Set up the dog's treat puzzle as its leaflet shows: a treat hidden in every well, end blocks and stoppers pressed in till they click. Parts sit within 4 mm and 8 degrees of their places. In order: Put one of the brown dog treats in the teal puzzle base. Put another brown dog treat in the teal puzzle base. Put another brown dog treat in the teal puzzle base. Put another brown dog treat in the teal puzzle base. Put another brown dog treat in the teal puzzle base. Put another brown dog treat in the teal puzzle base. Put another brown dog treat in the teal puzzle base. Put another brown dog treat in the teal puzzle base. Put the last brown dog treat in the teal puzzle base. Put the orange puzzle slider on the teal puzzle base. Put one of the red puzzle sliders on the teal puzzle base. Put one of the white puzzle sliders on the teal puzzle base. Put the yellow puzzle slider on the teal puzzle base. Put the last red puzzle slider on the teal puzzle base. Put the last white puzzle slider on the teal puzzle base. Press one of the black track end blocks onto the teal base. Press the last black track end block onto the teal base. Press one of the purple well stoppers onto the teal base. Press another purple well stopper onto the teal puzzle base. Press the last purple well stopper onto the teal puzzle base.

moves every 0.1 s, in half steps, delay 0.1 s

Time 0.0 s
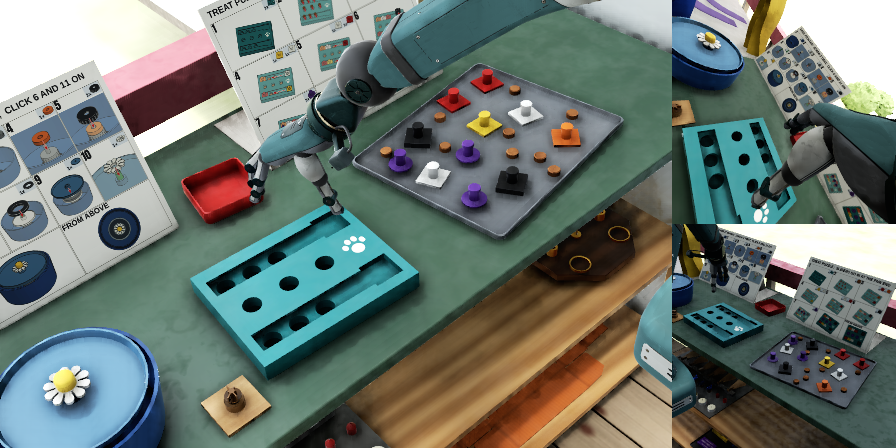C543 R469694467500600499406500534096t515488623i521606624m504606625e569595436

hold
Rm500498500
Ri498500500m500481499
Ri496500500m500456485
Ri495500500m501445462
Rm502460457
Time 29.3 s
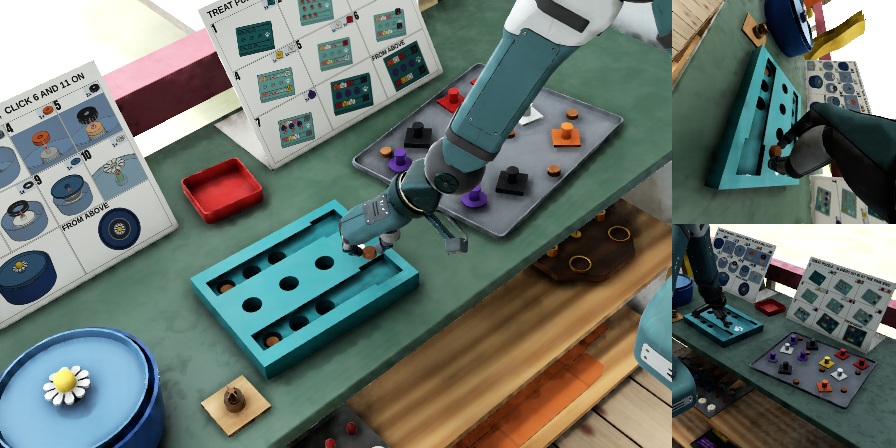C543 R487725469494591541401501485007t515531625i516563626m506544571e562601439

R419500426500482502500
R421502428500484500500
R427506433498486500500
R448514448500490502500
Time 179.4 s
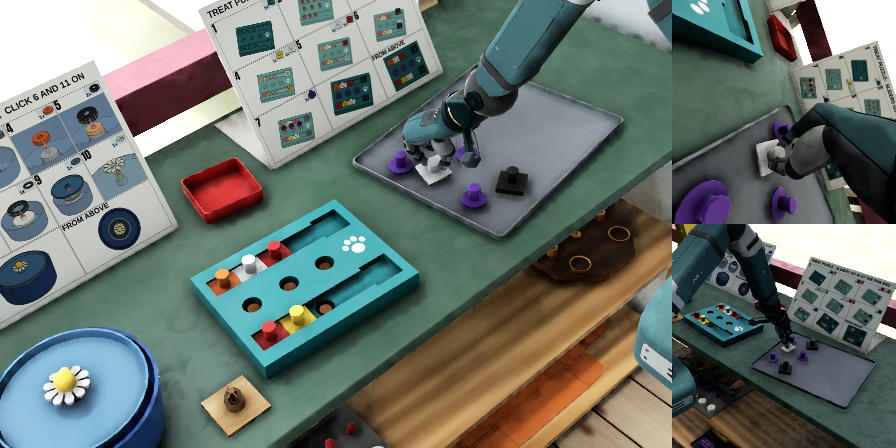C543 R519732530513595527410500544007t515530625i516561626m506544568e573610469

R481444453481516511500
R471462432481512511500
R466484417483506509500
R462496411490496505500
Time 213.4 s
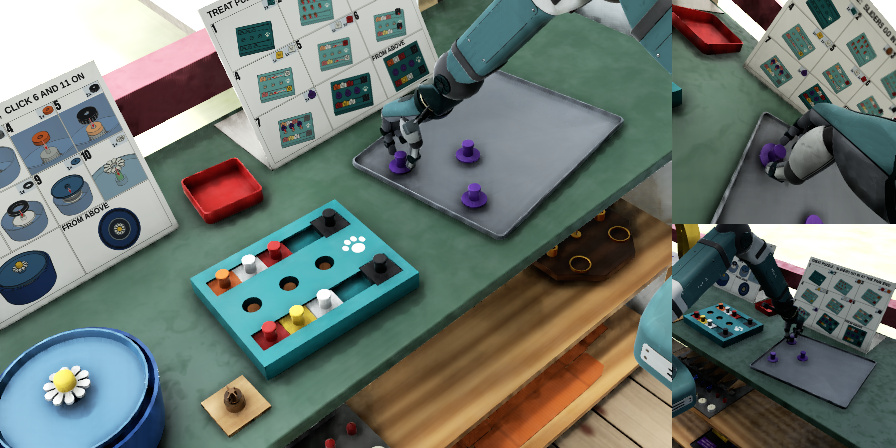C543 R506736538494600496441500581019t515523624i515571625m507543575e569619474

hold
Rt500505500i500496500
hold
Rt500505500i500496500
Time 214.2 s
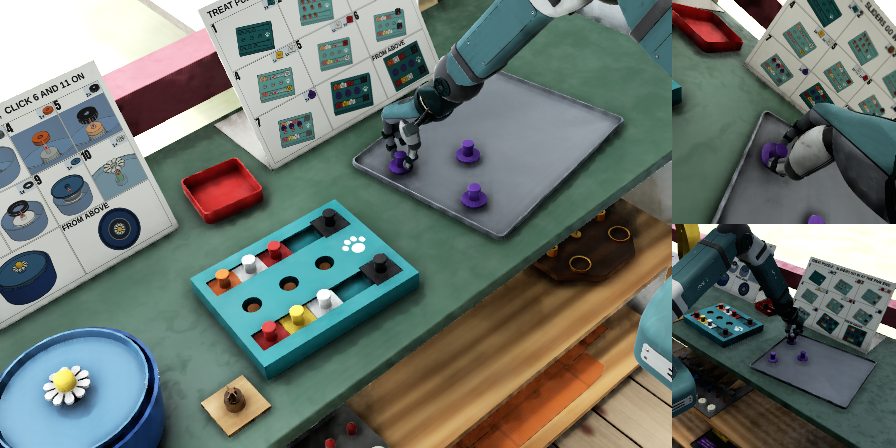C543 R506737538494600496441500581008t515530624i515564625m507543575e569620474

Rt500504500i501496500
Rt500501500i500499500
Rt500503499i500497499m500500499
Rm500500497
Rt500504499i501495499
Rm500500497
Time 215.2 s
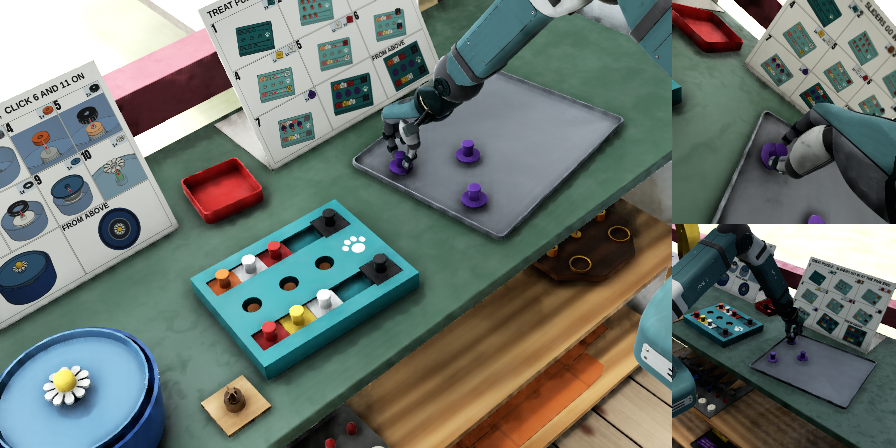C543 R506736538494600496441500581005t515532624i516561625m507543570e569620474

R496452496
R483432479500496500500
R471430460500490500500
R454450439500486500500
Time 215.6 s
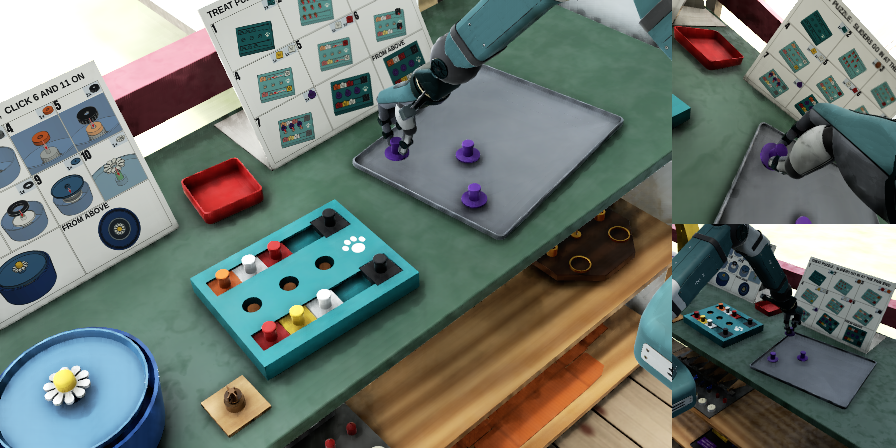C543 R504725535494600496439500579005t515532624i516561625m507543569e571614471

R443474424500484500500
R438490415500482500500
R436498413500482500500
R436500413500482500500
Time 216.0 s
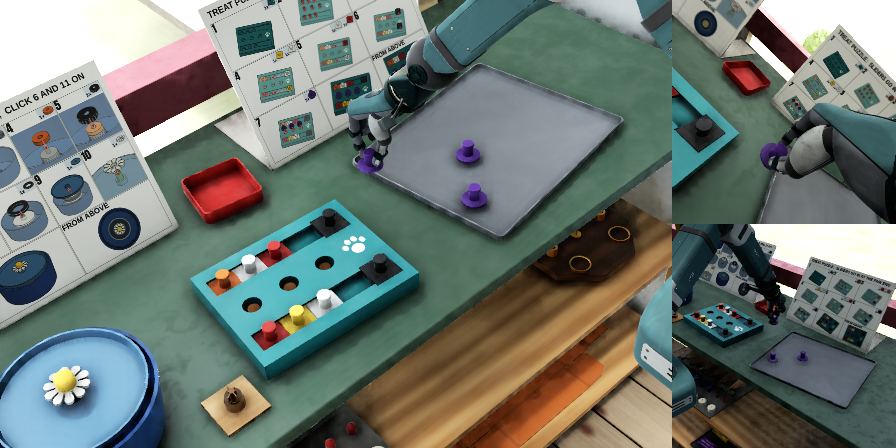C543 R492720518495600496429500571005t515532624i516561625m507543569e568608462

R436500413500482500500
R436500413500482500500
R436500411500482500500
R434500411500482500500
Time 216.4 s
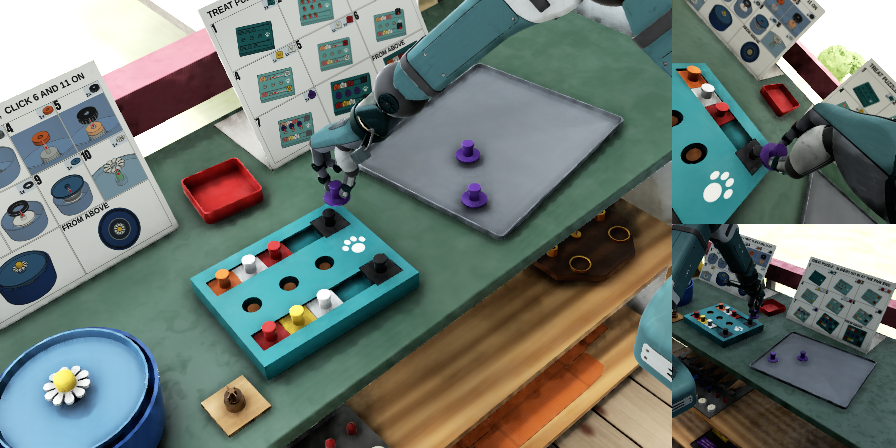C543 R478720500496600495420500560005t515532624i516561625m507543569e562609455

R436500411500482500500t501505499i500497499
R436498411500482500500
R436500411500482500500
R436500411500482500500
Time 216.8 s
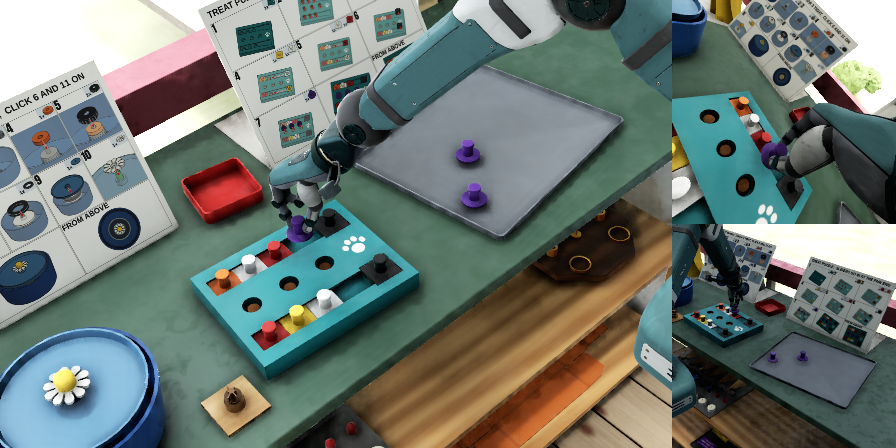C543 R464720481497600494412500548005t515533624i515562625m507543569e556611447

R438502413500484500500
R442510418500484502500
R447520428500486502500
R465530451500492500500
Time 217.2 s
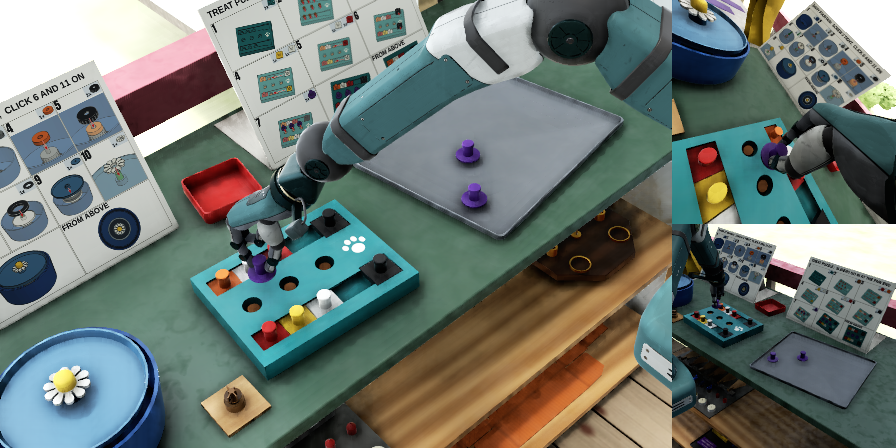C543 R451722463497600494407500537005t516533624i515562625m507543569e550616440

R484534477
R495520490
R500506496500500502500
hold
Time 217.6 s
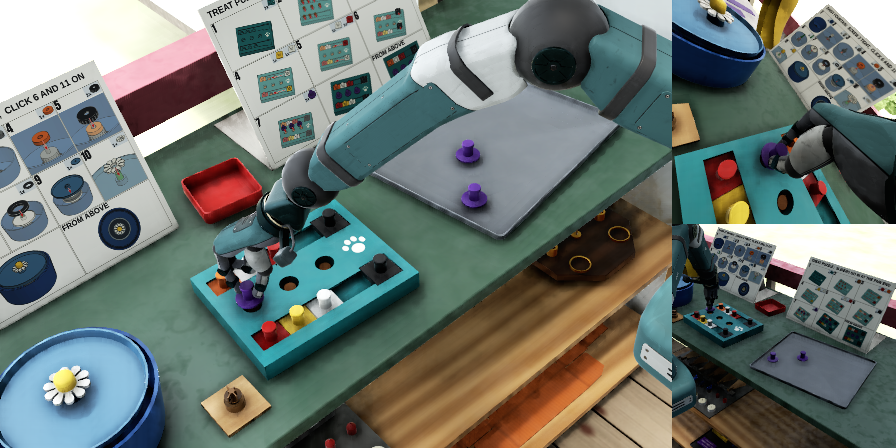C543 R448727458498600493406500534005t516533624i515562625m507543569e545621438

hold
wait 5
R500506500
R502510500
R502510500500500502500
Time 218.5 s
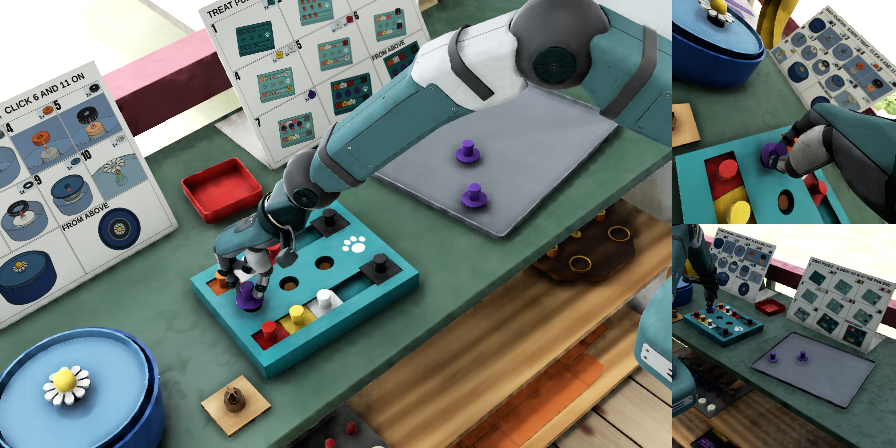C543 R448728458497600493406500534005t516533624i515562625m507543569e545621438

R502506500
R500504500
R500506500
R500510500
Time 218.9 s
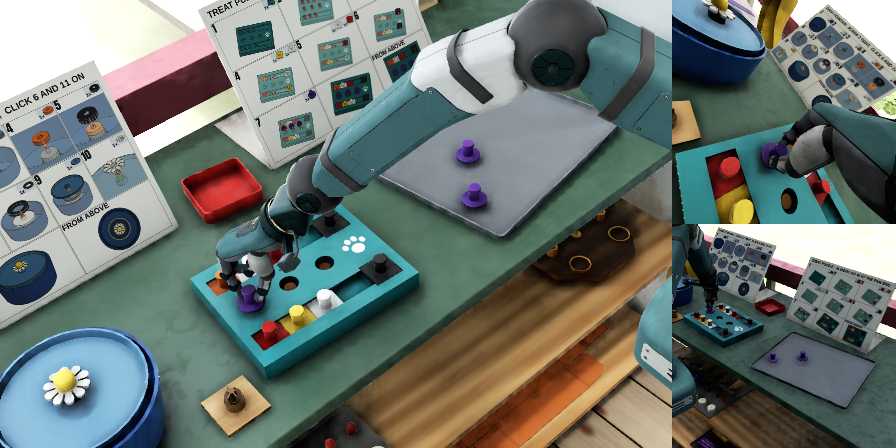C543 R448729458496600494406499534005t516533624i515562625m507543569e545622438

R500510500
R500508500
R500508500
hold
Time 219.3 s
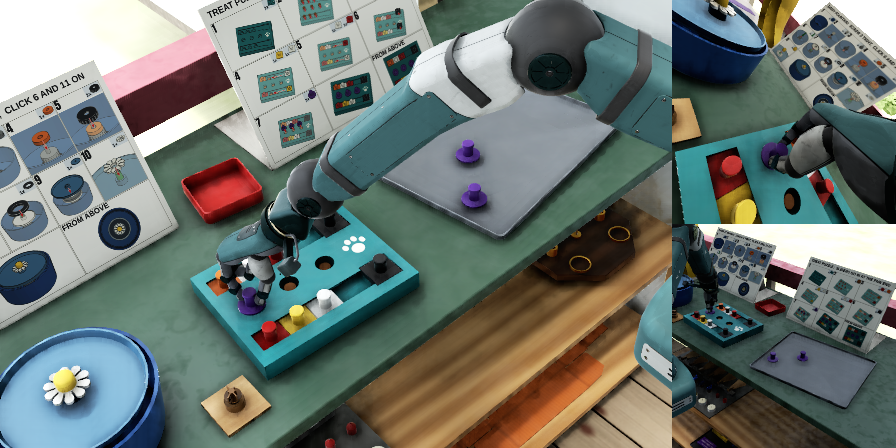C543 R448731458496600494406499534004t516533624i515562625m507543569e544623438

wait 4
R500502500
R500500500t500503499
Rt500501500i500499500
R500500500t500499500i500501500
Rt500497500i500503500
Rt500495500i500505500
Rt500493500i500507500m500500502
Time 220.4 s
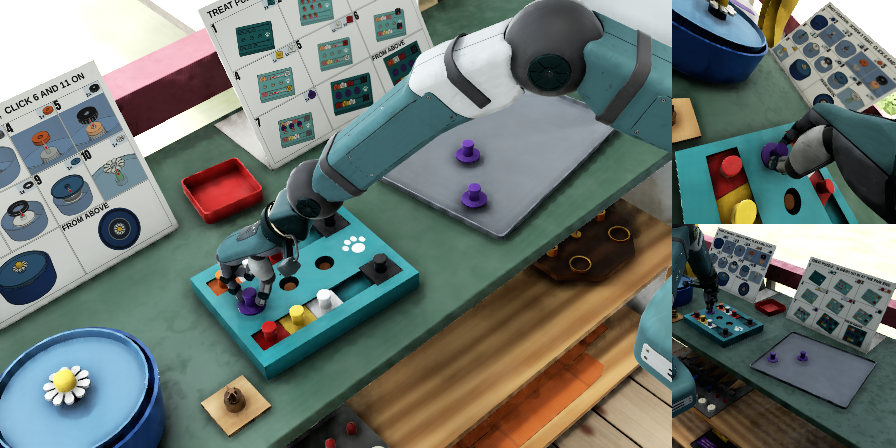C543 R448731458496600494406499534008t515530624i515564625m507543569e544623438

Rt500495500i500504500m500499503
Rm499500504
hold
hold
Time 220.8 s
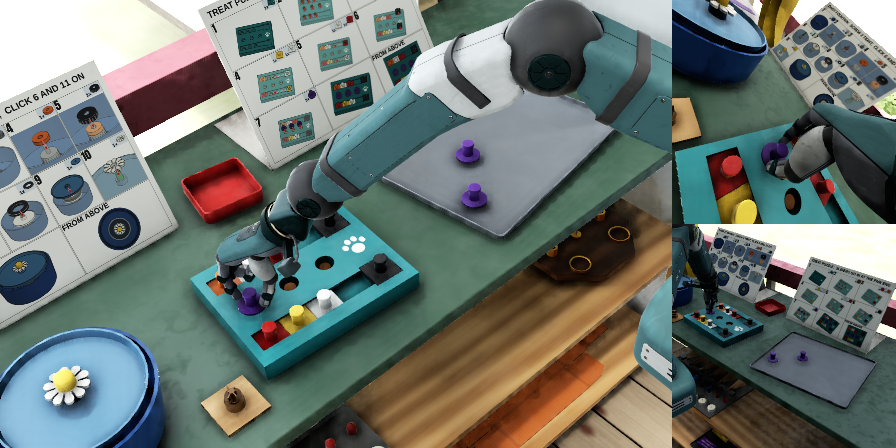C543 R448731458496600494406499534015t515525624i515569625m507543572e544623438

Rm500501502
hold
Rm500500501
R502496502
R504476504
R511454511500502500500
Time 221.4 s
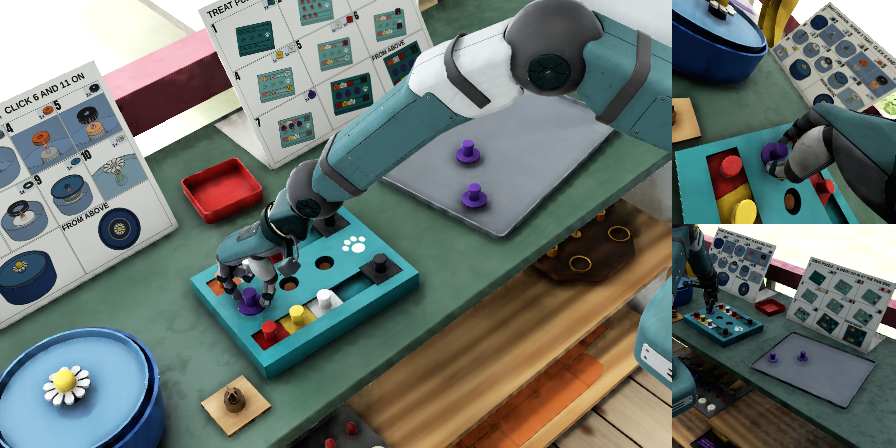C543 R448731458496600494406499534016t515525624i516569625m506543574e544623438

R532450530500506500500
R552460552500512500500t500498500i500502500
R568478565500514498500
R573492569500516498500
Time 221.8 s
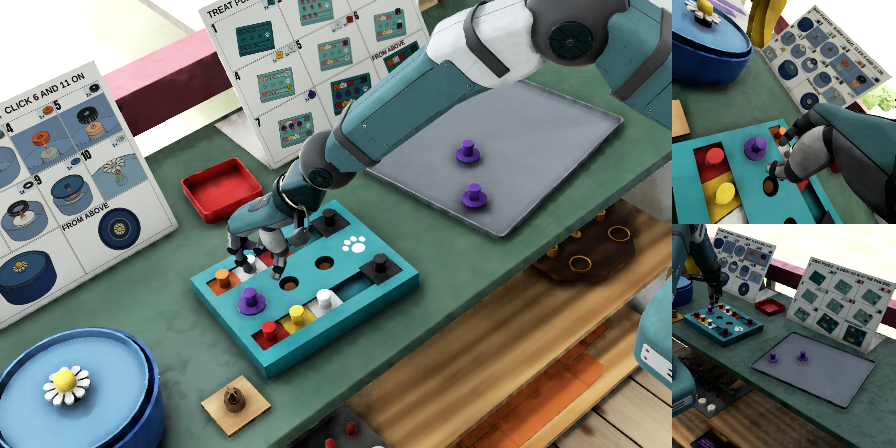C543 R455721465496600494408498539017t515524624i516569625m506543574e550614440

R575500574500516498500
R575500576500516498500
R575500574500518500500
R577500574500518500500
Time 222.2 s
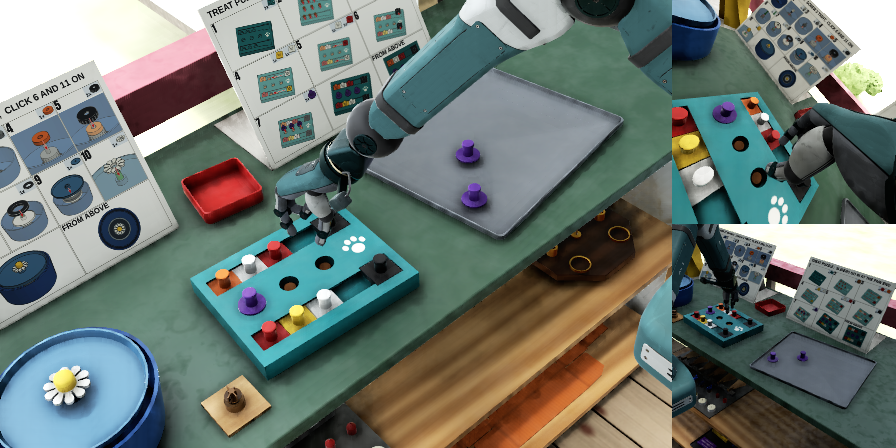C543 R471720480496600494413499550019t515523624i516571625m506543574e558608446

R577500576500518498500
R577500576500518498500
R577500574500518498500
R577500576500520498500
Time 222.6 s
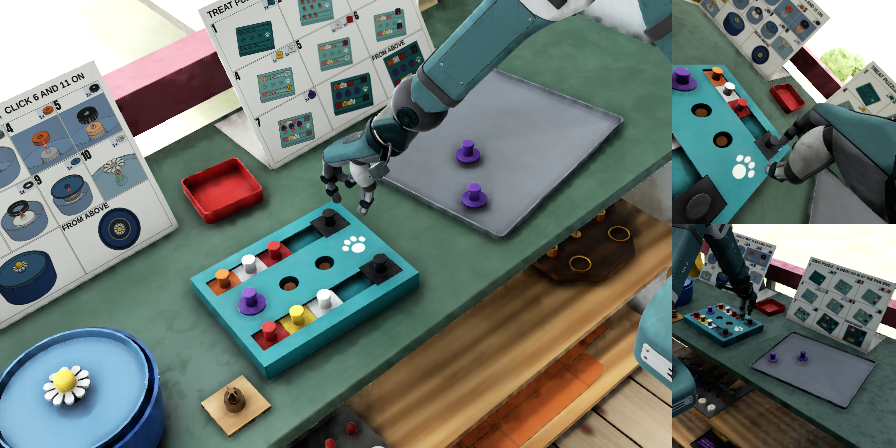C543 R489721498495600495422499563019t515523624i516571625m506543574e567603453

R577500576500520500500
R577500576500520500500
R579500576500520498500
R577500576500520498500
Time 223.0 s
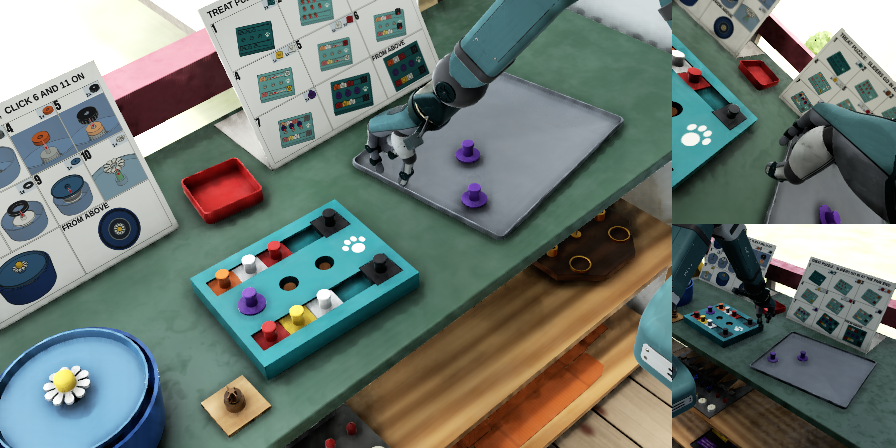C543 R505721514494600495433500574019t515523624i516571625m506543574e574602460

R577500574500520500500
R579500574500520500500
R579500574500520498500
R577504574500518498500
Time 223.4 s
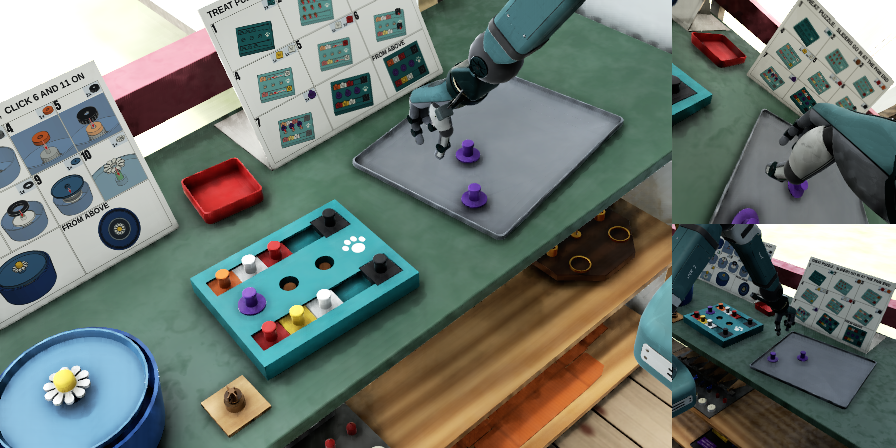C543 R520721527494600496443500582019t515523624i516571625m506543574e579601464

R569522567502516500500
R556538554502514500500
R534544532500508500500
R513540513
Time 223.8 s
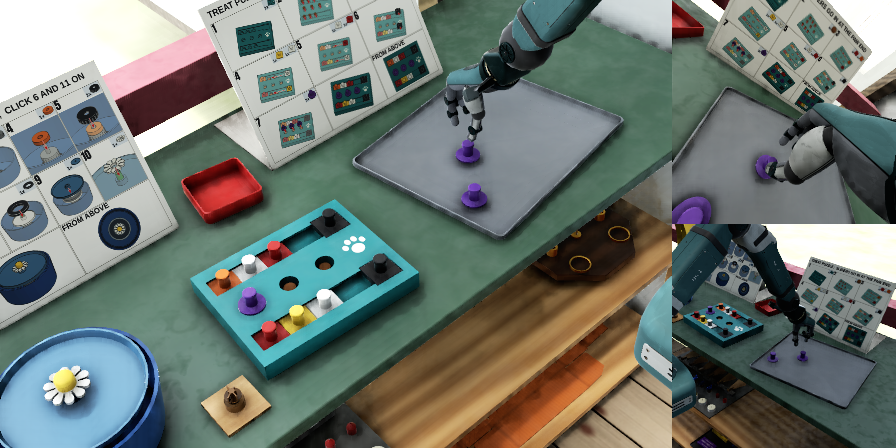C543 R534725541494600497454500589019t515523624i516571625m506543574e584605472

R506524502
R504508500
R502502500500500500500
hold
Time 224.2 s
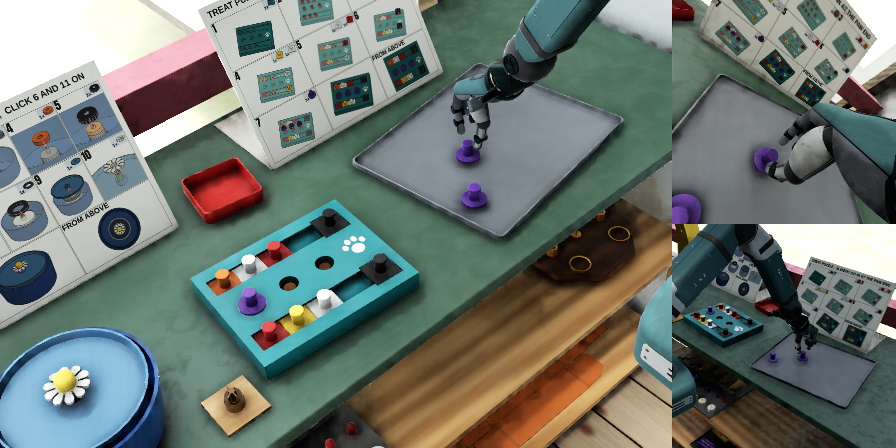C543 R536731543494600497455500590019t515523624i516571625m506543574e583608475

hold
hold
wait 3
R498514500
R498526498
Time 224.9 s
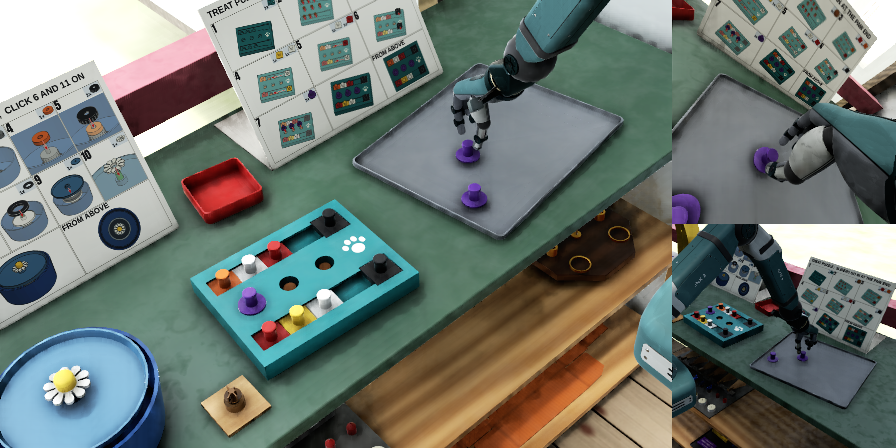C543 R535731543494600497455500590019t515523624i516571625m506543574e583609476

R498528498
R498520498
R500512498
hold
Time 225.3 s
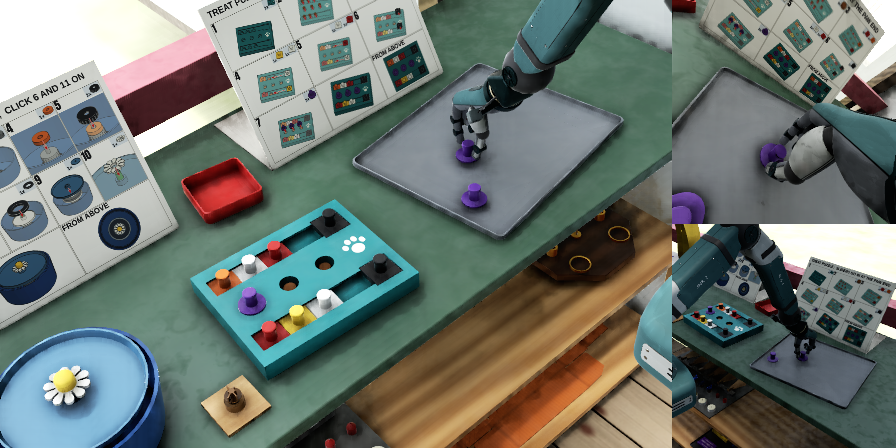C543 R535736542494600497455500589019t515523624i516571625m506543574e581612477

hold
Rt500506500i499495500
hold
Rt500505500i500495500
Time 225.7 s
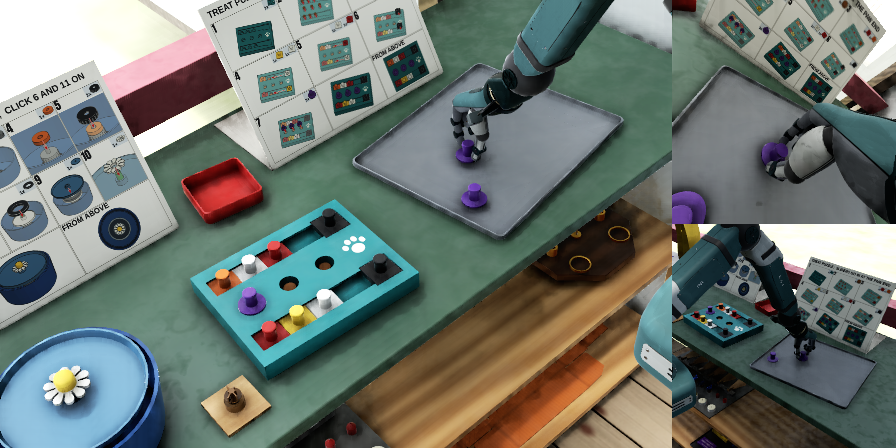C543 R535737542494600497455500589013t515527624i515568626m506543574e581612477

Rt500504500i500494500
Rt500504500i500494500
Rt500504500i501494500
Rt500504500i501494500
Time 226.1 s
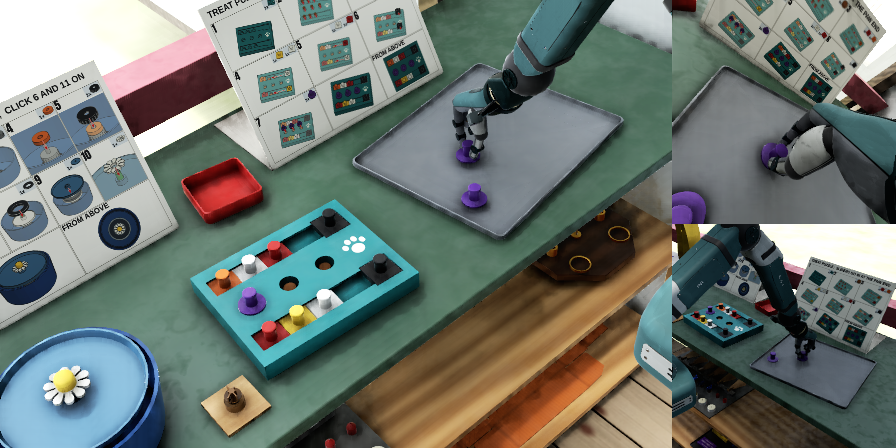C543 R535737542494600497455500589006t515531625i515562626m506543574e581612477

Rt500502499i500496499
Rt500504499i500495498m500500498
Rm500500497
Ri500497499m500500497
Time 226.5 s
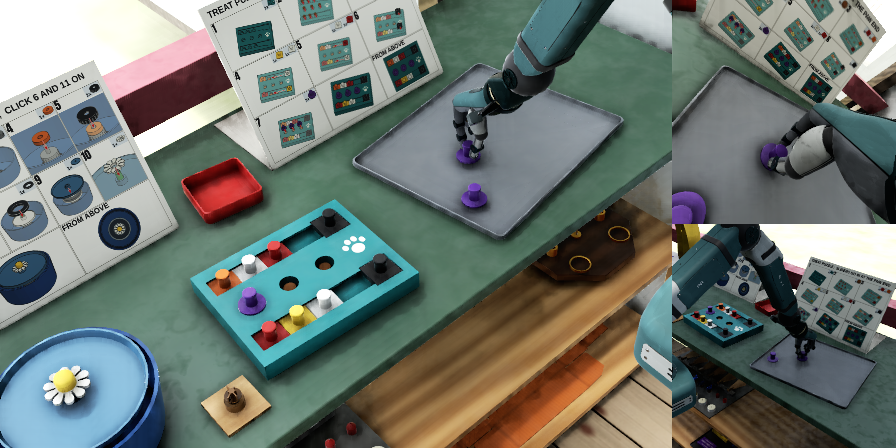C543 R535737542494600497455500589006t515531625i516560626m506543573e581612477

Rm500500497
hold
R500496500
R498474500
R492452493500498500500t501504499m500500498
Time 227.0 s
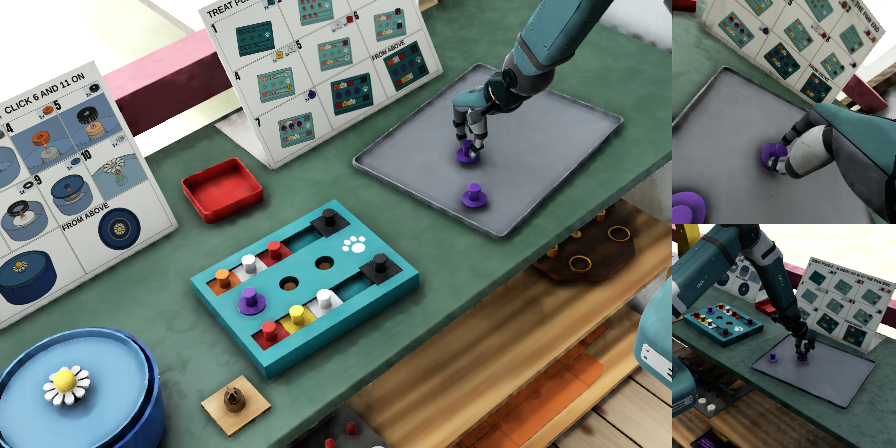C543 R535736542494600497455500589006t515531625i515560626m506544570e581612477

R474444472500492500500
R453448453500486500500
R436468437500484500500
R427486429500480500500
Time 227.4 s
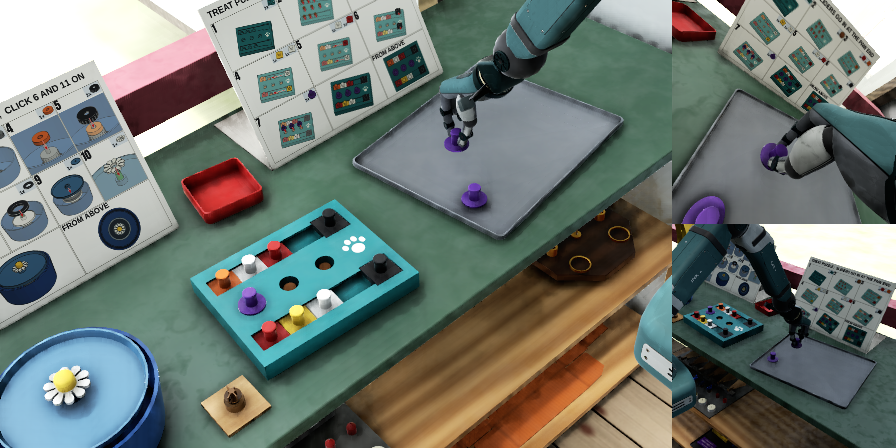C543 R526724533494600497448500585006t515531625i515560626m506544568e581604468

R423496424500480500500
R423500422498480500500
R421500422498480500500
R421500422500478500500
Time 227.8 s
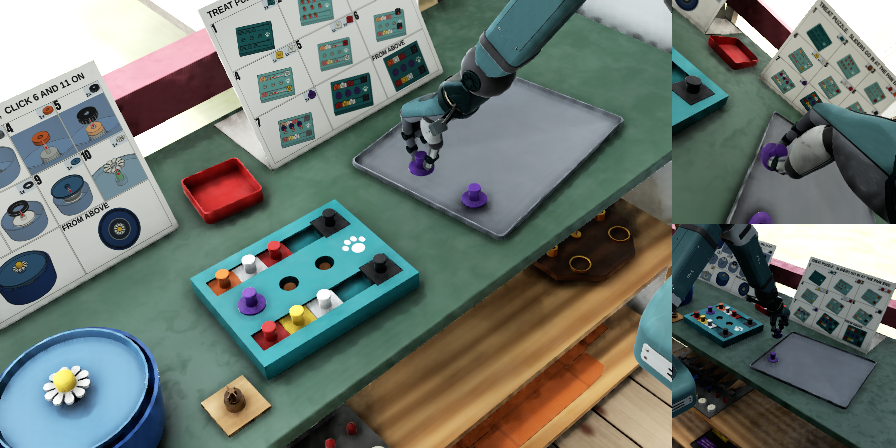C543 R512724519495600496436500577006t515531625i515560626m506544568e576603463

R421502420500478500500
R423500422500480500500
R421498422500480502500
R421500420500480502500
